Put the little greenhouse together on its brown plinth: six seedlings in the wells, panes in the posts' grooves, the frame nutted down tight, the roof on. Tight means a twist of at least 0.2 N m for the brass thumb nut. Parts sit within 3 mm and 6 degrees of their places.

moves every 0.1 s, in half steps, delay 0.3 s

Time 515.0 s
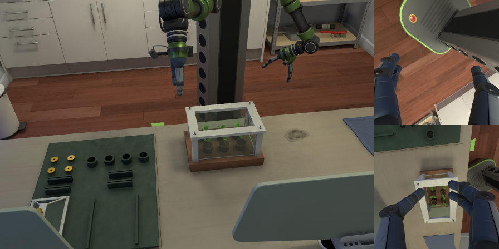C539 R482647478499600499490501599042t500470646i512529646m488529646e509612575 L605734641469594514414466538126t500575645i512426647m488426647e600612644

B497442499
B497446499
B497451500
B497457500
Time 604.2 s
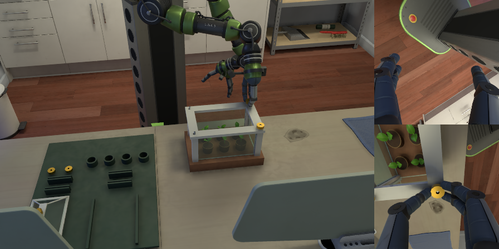C539 R551679504501600501511499599015t500484645i512515646m488515647e473604545 L530734613469594514414466538126t500575645i512426647m488426647e525612616

R496496501500636502500
R496496501500634502500
R496496501502634501500
R496496501502634501500
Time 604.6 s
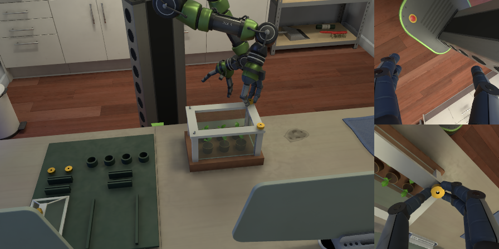C539 R551679504501600499578499562015t500484645i512515646m488515647e487596539 L530734613469594514414466538126t500575645i512426647m488426647e525612616

R496496501502636500500
R496496501502636500500
R496496501504634499500
R498496500504634499500
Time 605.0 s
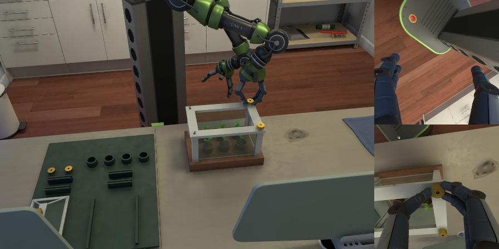C539 R551679504500600498599500488015t500484645i512515646m488515647e495588531 L530734613469594514414466538126t500575645i512426647m488426647e525612616

R498498500503634497500
R498496500501636498500
R496496501501636498500
R497496503501636496500
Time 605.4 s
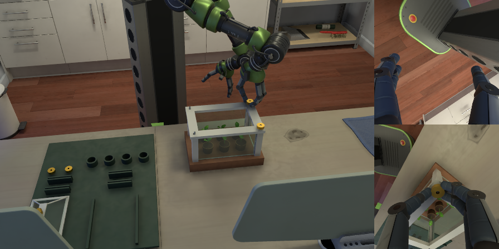C539 R551679503499600499562499421015t500484645i512516646m488515647e490591527 L530734613469594514414466538126t500575645i512426647m488426647e524612616

R499496502501634496500
R499496502501634496500
R499496502501634496500
R498498500499636496500
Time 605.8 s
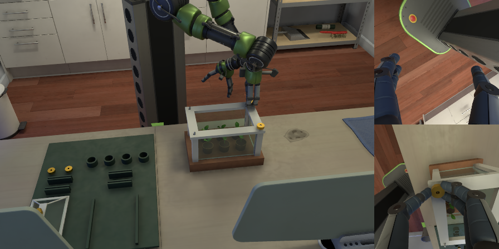C539 R551679503499600499487498401015t500484645i512516646m488515647e476600531 L530734613469594514414466538126t500575645i512426647m488426647e524612616

R499498496499636496500
R499500496500460500500
hold
Rm500501500
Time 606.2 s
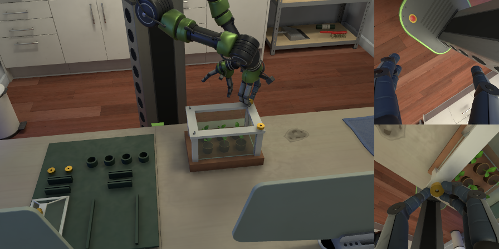C539 R550678505497600501421498439015t500481646i512517646m488508644e464607539 L530734613469594514414466538126t500575645i512426647m488426647e525612616

hold
hold
hold
hold
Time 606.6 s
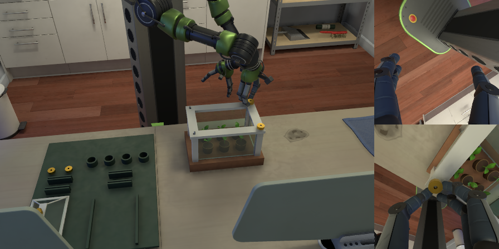C539 R550679504497600500438498421011t500484645i512517646m488507644e469604535 L530734613469594514414466538126t500575645i512426647m488426647e525612616

R505498495499500494500t500505498i500496499
R506498492500500490500t500499500i500499500
R508496492t500498500i500501500m500501500
R510494489t500497500i500503500m500503500
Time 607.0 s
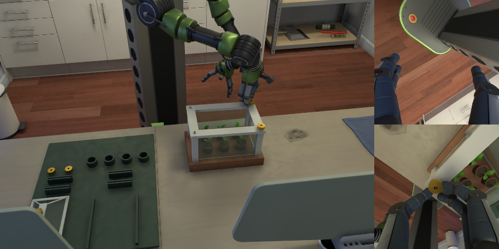C539 R550679504497600500440498420011t500485645i512517646m488508644e469604535 L530734613469594514414466538126t500575645i512426647m488426647e525612616

Rt500497500i500504500m500505500
R507494494t500495499i500506500m500510501
Rt500495499m500512502
Ri500502501m500512503
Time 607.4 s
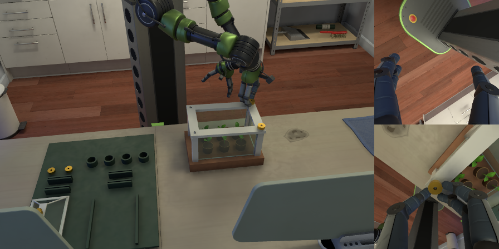C539 R551678504500600500440500420017t500480646i512519646m488509644e469604534 L530734613469594514414466538126t500575645i512426647m488426647e525612616

Rt500499500m500509502
Rm500503501
hold
hold
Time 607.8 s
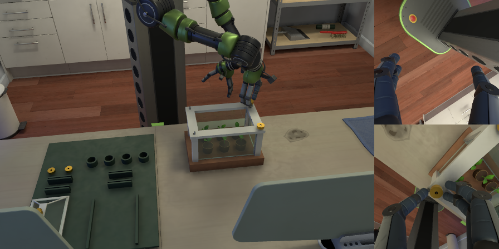C539 R552678503501600500440500420031t500475645i512524646m488522646e469604534 L530734613469594514414466538126t500575645i512426647m488426647e525612616

R498500500500496500500t500501500i500498500m500498500
R498498500500490500500t500505499i500496499m500496499
R498498500500476498500t500501500i500500499m500499500
R498498500500460498500i500501500
R498498500500430500500t500498501
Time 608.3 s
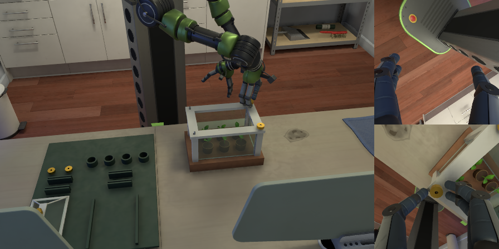C539 R552678503501600500441501419029t500476645i512522647m488523647e470604534 L530734613469594514414466538126t500575645i512426647m488426647e525612616

R498500500498404500500m500501500
R500498500498384500500
R499498502498376500500
R499496504500374502500
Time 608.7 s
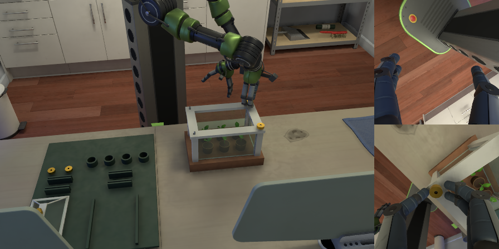C539 R551678503502600500467500406028t500477645i512522646m488522647e475600531 L530734613469594514414466538126t500575645i512426647m488426647e525612616

R497496505500380502500
R497496503500416502500
R497496503500456502500
hold
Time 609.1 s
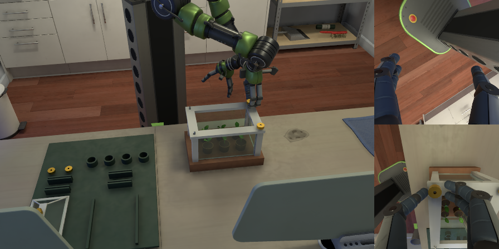C539 R552678503502600500537499407029t500476646i512522647m488522646e488592527 L530734613469594514414466538126t500575645i512426647m488426647e525612616

hold
R498498500
hold
R496500501t500506500i500495500m500495500
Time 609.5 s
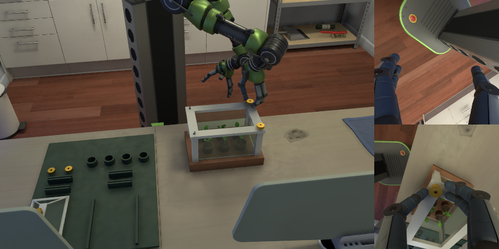C539 R551678503501600500562500421029t500476646i512522647m488522646e491590527 L530734613469594514414466538126t500575645i512426647m488426647e524612616

R492504502498500500500
R492506502i500495500
Rt500499500i500495500m500495500
Ri500495500m500495500
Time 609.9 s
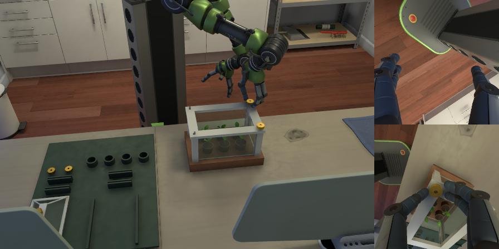C539 R551678503501600500562500421023t500480646i512519647m488519647e491590527 L530734613469594514414466538126t500575645i512426647m488426647e524612616

R496500499i500500499m500495500
R496500501500508500500i500501500m500495500
R496500501500522500500m500495500
R497500503500536500500m500498500
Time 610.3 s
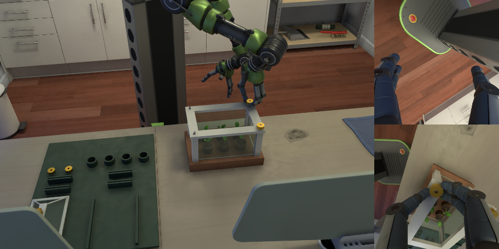C539 R551679503501600500562499421019t500479646i512516647m488514647e491590527 L530734613469594514414466538126t500575645i512426647m488426647e525612616

R497500503500544500500t500510497i500493498m500494497
R497500503500546500500t500519492i500486495m500487494
R497500503502546500500t500525488i500482492m500481491
R499498502502546500500t500517493i500487495m500486494
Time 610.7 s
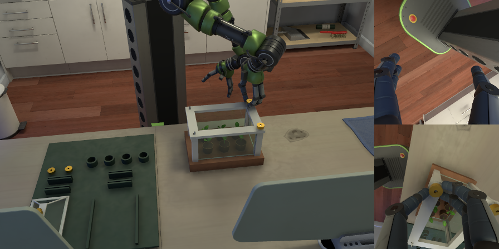C539 R551679503500600499547499412018t500479646i512517647m488513647e488592527 L530734613469594514414466538126t500575645i512426647m488426647e525612616

R499498502502546500500t500514494i500488495m500487494
R499498502500546498500m500488495
R499498502500546498500
R499498502500546498500
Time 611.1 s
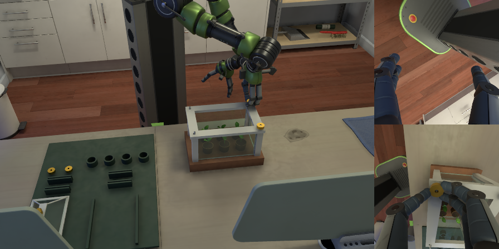C539 R551679503500600500522500402014t500482644i512516646m488511646e484595528 L530734613469594514414466538126t500575645i512426647m488426647e524612616

R499496502500546500500
R498498500500546500500
R500498502502548500500
R499498502501548498500
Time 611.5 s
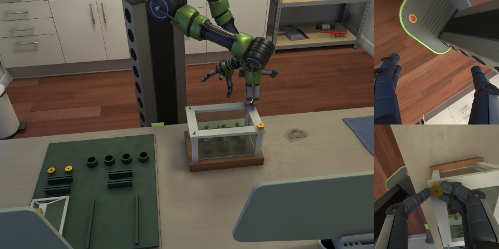C539 R551679504500600499495499400014t500482644i512515646m488511646e479598530 L530734613469594514414466538126t500575645i512426647m488426647e524612616

R500496502500546498500
R499498502500546498500
R500498502500546498500
R499498502500538498500t500516494i500487495
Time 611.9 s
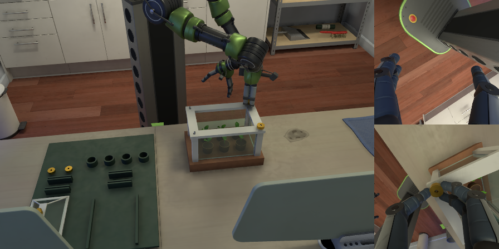C539 R551679504500600500467500406014t500482644i512515646m488511646e474601532 L530734613469594514414466538126t500575645i512426647m488426647e525612616

R500496500500524500500t500518493i500485494m500486494
Rt500520491i500483493m500484493
R500498500t500521490m500483492
Ri500482493m500484493
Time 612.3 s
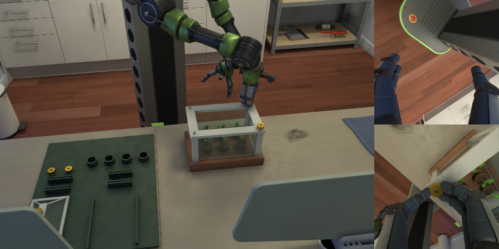C539 R551679504500600500447500415014t500482644i512515646m488511646e470604534 L530734613469594514414466538126t500575645i512426647m488426647e525612616

R498498500500500498500m500485493
hold
hold
R500498500
R500498500500502500500
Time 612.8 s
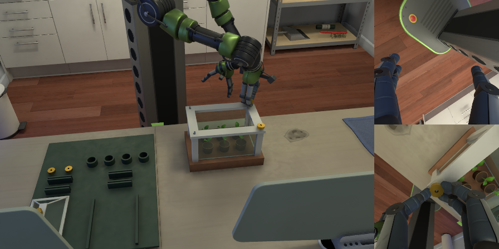C539 R551679504500600499446500416013t500483644i512515646m488509645e470604534 L530734613469594514414466538126t500575645i512426647m488426647e525612616

R500498500502516500500
R500498502502530500500
R500498502502540500500
R500498502500544500500
